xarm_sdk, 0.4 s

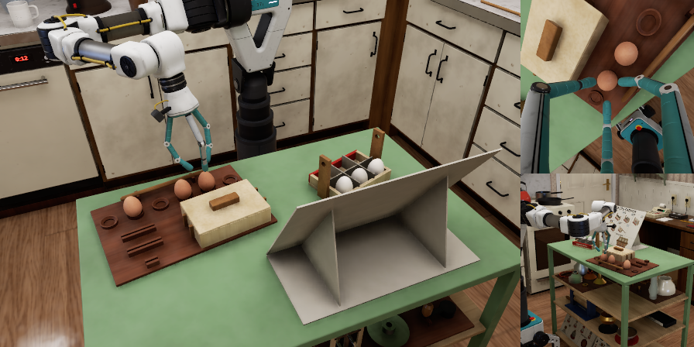R 451 -372 85, 23 11 -97, -97 -7 -24, 42, tips 0 -27 199, 23 14 200, -24 13 199. Base. Camera 1343 -627 737, -72 34 -60, 45 89 -3
arm.set_servo_cartesian([451.2, -371.7, 85.2, -166.3, 5.1, -84.4])
arm.set_gripper_position(202)
arm.move_thumb(0.0, -27.4, 199.4)
arm.move_index(23.3, 13.8, 199.7)
arm.move_middle(-23.6, 13.4, 199.0)
base.move(0.0, 0.0, 0.0)

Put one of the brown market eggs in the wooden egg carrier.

arm.set_servo_cartesian([457.7, -369.0, 60.7, -165.7, 5.8, -84.4])
arm.set_gripper_position(203)
arm.move_thumb(0.0, -26.7, 199.3)
arm.move_index(22.7, 13.5, 199.6)
arm.move_middle(-23.8, 13.4, 199.0)
base.move(0.1, 0.0, 0.0)
